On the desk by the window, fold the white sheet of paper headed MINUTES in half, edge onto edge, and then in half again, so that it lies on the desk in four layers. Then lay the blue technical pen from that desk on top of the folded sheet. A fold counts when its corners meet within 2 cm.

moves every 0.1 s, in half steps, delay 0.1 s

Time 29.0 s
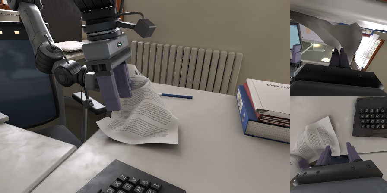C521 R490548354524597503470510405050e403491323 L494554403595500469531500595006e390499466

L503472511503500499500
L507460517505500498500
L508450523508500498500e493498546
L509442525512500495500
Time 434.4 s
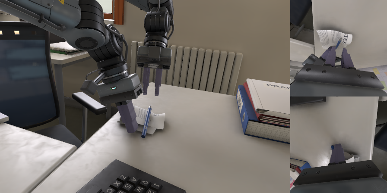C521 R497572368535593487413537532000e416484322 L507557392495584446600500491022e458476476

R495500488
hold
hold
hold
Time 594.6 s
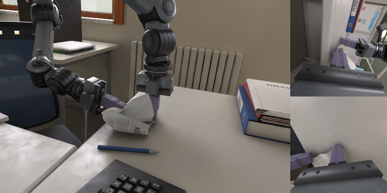C521 R510575393502600500596499472000e450466369 L490571397592523470522403493002e404515476

hold
hold
hold
hold
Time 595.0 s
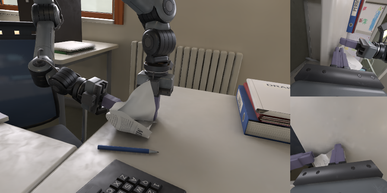C521 R510575393502600500596498472000e450466369 L490571396592524470523403493002e405515476

hold
Le509500500
Le526498503
Le544496503
Le551492503
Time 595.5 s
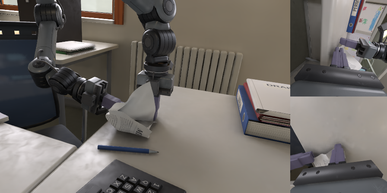C521 R510575393502600500596498472000e451466368 L490571397592524470523403493002e407515477

L502500501e553490499
Le554490497
Le551488494
Le550486488
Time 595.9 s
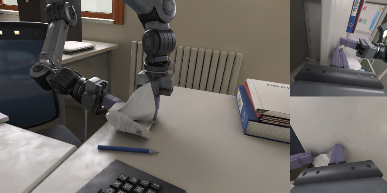C521 R510575393502600500596498472000e451466368 L490571397592524470523403493002e419513477

Le549484485
Le547484484
Le546484482
Le544482478
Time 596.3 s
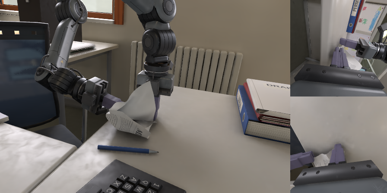C521 R510575393502600500596498472000e450466369 L490571397592524470523403493002e429509475

Le540482476
Le539480474
Le539480471
Le535478469
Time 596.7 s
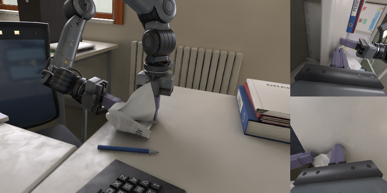C521 R510575393502600500596498472000e451466368 L490571397592524470523403493002e439505470

L500500500e531478467
Le530476466
L501500498e528478465
L501500498500498500500e518484476
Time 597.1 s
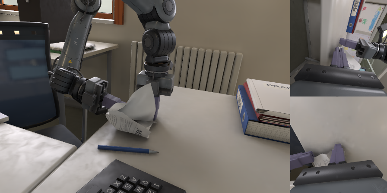C521 R510575393502600500596498472000e450466369 L490571397592524470523403493002e446500464

Le507494488
hold
hold
hold
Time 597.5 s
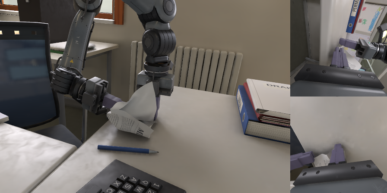C521 R510575392502600500596498472000e451466368 L491571396592524470523403493002e448498460

hold
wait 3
L499496502503500504514
L499492502502500508500e517490516
L502492501501500507500e512494520
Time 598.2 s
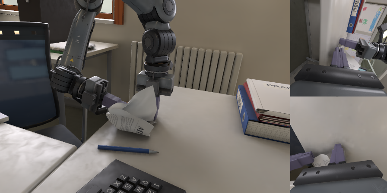C521 R510575392502600500596498472000e451466368 L490571397592526470525404492002e449497461

L500494500502500505500e506498515
L498498499503500504500e502500513
L496500500503500504500e500500513
L490500506502502505500e502500517
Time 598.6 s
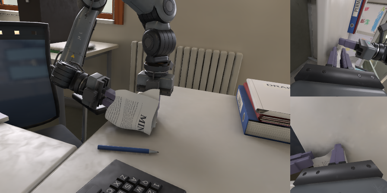C521 R510575392502600500596498472000e451466368 L491570396591530471529405491016e451496464

L482498508502506505500e506498523
L475498512502512505500e508496536
L472498514502516508500e508494548
L477498517503520506500e511490556
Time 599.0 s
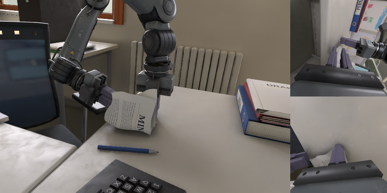C521 R510575392502600500596498472000e451466368 L487569399587535466533406487016e452496470

L482496517503522504503e512486559
L490496518501526503500e514480562
L497498519499530502506e515474565
L504496522498532499500e517468566
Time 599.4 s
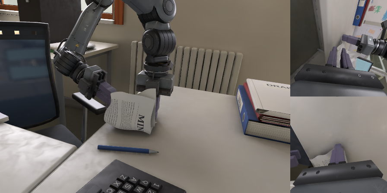C521 R510575392502600500596498472000e451466368 L484568402579538451532407480022e455493483

L503496524500534500505e516464568
L502496526500536500500e510462569
L503498524500538500505e506464565
L504498518500538500500e505466555
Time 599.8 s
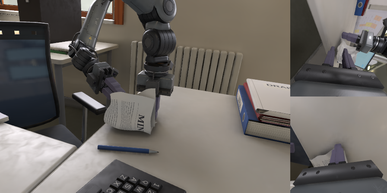C521 R510575392502600500596498472000e451466368 L485567408563537432526407473032e458485498

L503496511500536500504e505468541
L505496507500536500500e508468532
L506498506500536500504e508472523
L512498504499536502500e509476516
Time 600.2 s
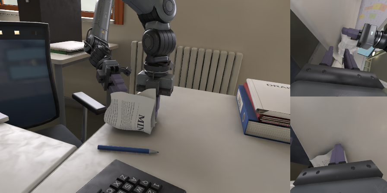C521 R510575392502600500596498472000e451466368 L486567410542537417517407467040e459478507

L514498503499536502504e509480509
L518496501500538500500e510486503
L517498498500538500504e509490496
L518498496500534500500e513492484
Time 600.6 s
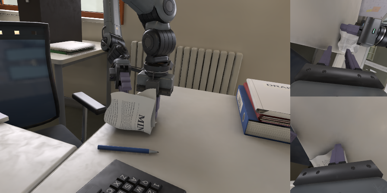C521 R510575392502600500596498472000e451466368 L489566410518537409507407464048e461474509

L518498496500530500500
L516498495500526500500
L511500497502520501500
L504500497
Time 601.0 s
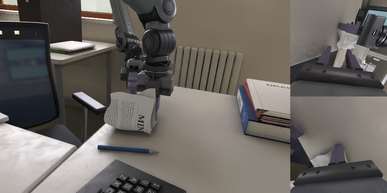C521 R510575392502600500596498472000e451466368 L493565409498537407499407463048e464473505

L500500500500502500503
hold
hold
hold
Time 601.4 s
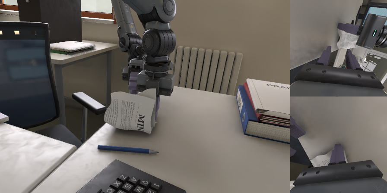C521 R510575392502600500596498472000e451466368 L494565409495537407499407463048e465473503

hold
hold
hold
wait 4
R496500500
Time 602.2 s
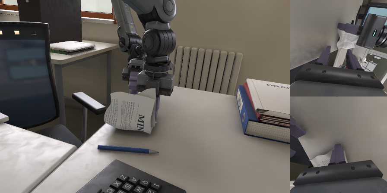C521 R510575392502600500596498472000e451466368 L494565409495537407499407463051e465473503

R496494500
R498486499
R503478499500500500510
R503474499500500500507
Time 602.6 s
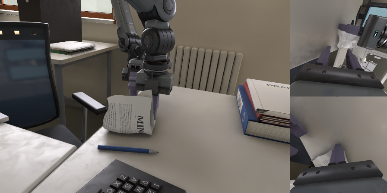C521 R510574392501600500596499472000e452464365 L493565409495537407499407463051e465473503

R501476498500500500517
R500478496
R500478496500500500525
R501478494
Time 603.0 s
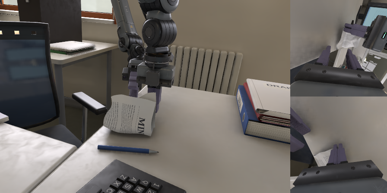C521 R510569392502600500596498472004e455460360 L494565409495537407499407463051e465473503

R503480495500500500532
R501488494
R500492496
hold
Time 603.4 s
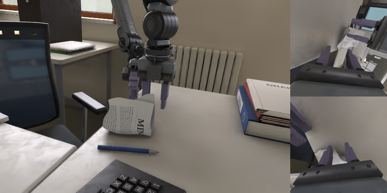C521 R510564391502600500596498472040e456457356 L494565409495537407499407463051e465473503

hold
hold
R500496500 L502500496500502500500
R501490498 L504500493498506499500
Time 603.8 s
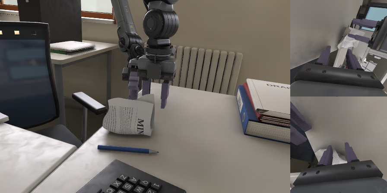C521 R510564390502600500596498472040e456457355 L494565409495537407499407463051e465473503

R502484496 L507500488497508501500
R500482496 L506500485497510501500
R501484494 L507500483496512500500
R502484492 L510500482496512500500
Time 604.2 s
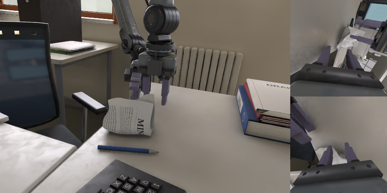C521 R511561390502600500596498472040e457455353 L495565407490536407497407465051e466474499

R502486488 L510500482497512501500
R501488485 L510500482497512501500
R501490482 L509500484496512500500
R502492480 L508500486496512500500
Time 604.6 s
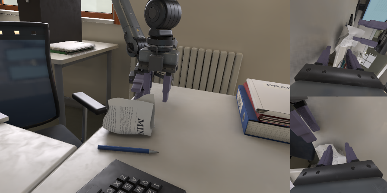C521 R511558387502600500596498472040e457453349 L497565403481533407494406468051e466478492

R502494483 L507500488497510501500
R502496488 L505500491
L502500496500502500500
hold
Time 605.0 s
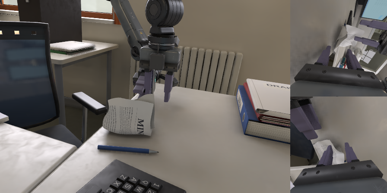C521 R511556383502600500596498472040e458451346 L498565400475531408492405471051e465481486

hold
hold
R497500505500496500497
R491500513500492500500
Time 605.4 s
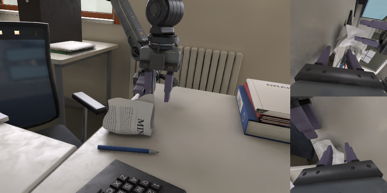C521 R511556384502600500596498472040e458451346 L498565401474531408492405470051e465481486

R487502520500488500500
R485504524500484500500
R485504524500484500492
R485504519500486500491
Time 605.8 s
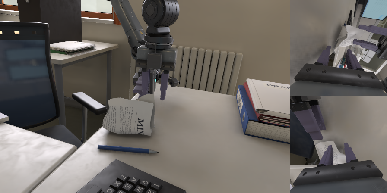C521 R509557388502600500598498481037e458451347 L498565401474531408492405470051e465481486

R485506515500488500500
R487510511500488500500
R491518509499490502500
R493526505500492500500
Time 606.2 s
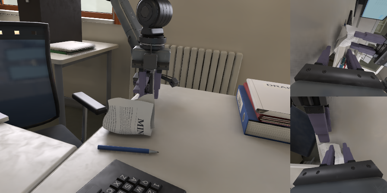C521 R506558391502600500600498490028e458451348 L498565401474531408492405470051e465481486

R495528504
R498526499
R500520500
R500514500
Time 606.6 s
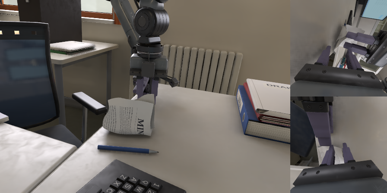C521 R505564392502600500600498494028e457455350 L498565401474531408492405470051e465481486

R500508500
hold
hold
hold
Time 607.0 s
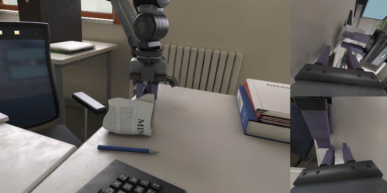C521 R505566392502600500600498494028e456456351 L498565401474531408492405470051e465481486

R498498499500500500493
R494498499500500500486
R494500499
R494500499500500500479
R494500499
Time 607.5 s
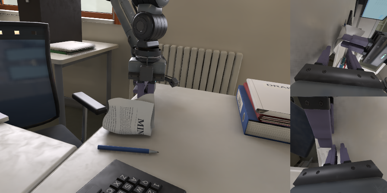C521 R504566392502600500600498494014e457456350 L498565401474531408492405470051e465481486

R494500499
R495500502
hold
hold
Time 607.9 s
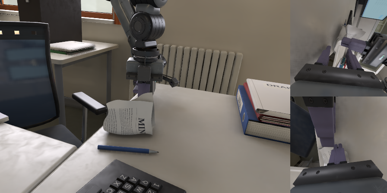C521 R502566392502600500600498494001e457456349 L498565401474531408492405470051e465481486

R500500500
hold
hold
hold
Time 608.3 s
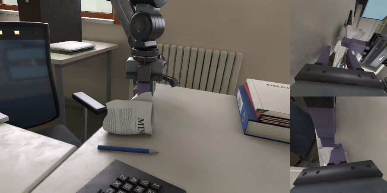C521 R502566392502600500600498494001e457456349 L498565401474531408492405470051e465481486

hold
hold
hold
hold
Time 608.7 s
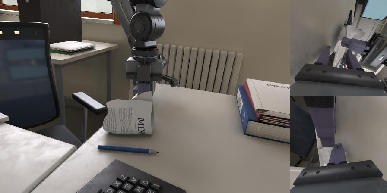C521 R502566392502600501600498494001e457456349 L498565401474531408492405470051e465481486

hold
R500494500
R502488501
R504482500
R503480499
R503480499
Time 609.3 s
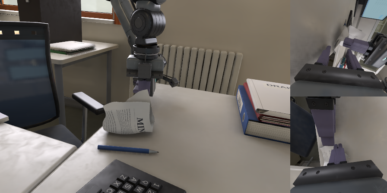C521 R503564392502600500600498494001e457454348 L498565401474531408492405470051e465481486

R505482498
R504486500
R503492499
hold
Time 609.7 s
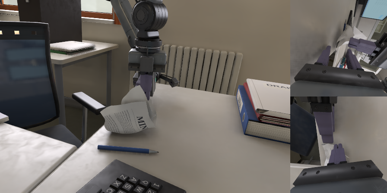C521 R504560392502600501600498494001e458452347 L498565401474531408492405470051e465481486

R500500500
hold
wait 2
L497498496498502495500
L496496491498504487500
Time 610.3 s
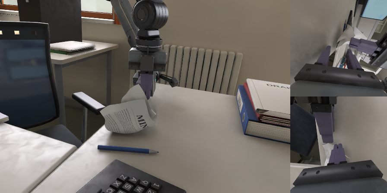C521 R504559392502600501600498494001e458451347 L498565401474531408492405470051e465481486

L496494486497508480500
L492492485498510474500
L492490482497510471500
L492492482497510469500
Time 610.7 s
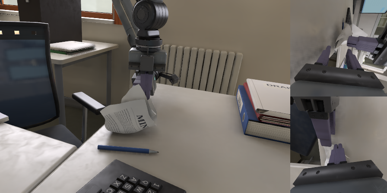C521 R504559392502600500600498494001e458451347 L497564398474533409477407473051e467478485

L490492481496510470500
L492492482496510473500e510484503
L493496487498510478500
L498496492497508485500
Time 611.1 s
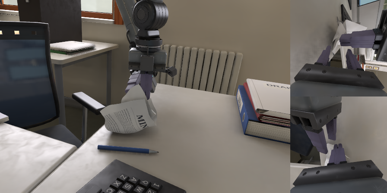C521 R504559392502600500600498494001e458451347 L495562394475536410455414478051e470474485

L498498495499504493500
hold
hold
hold
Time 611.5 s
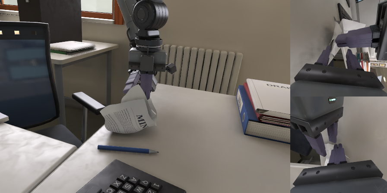C521 R504559392502600500600498494001e458451347 L494562393474537411448417480051e471473484

L499502502497502494500
L497502501496504486500e496504507
L495504502495506484500
L495506502496508482500
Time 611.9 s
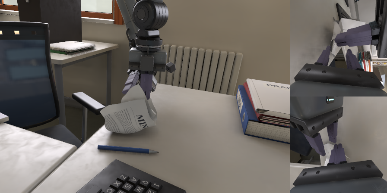C521 R504559392502600501600498494001e458451347 L494562393475537411442420483051e470473485

L496504498497506485500
L498502495498504492500
L494502490499502497500
L492502485
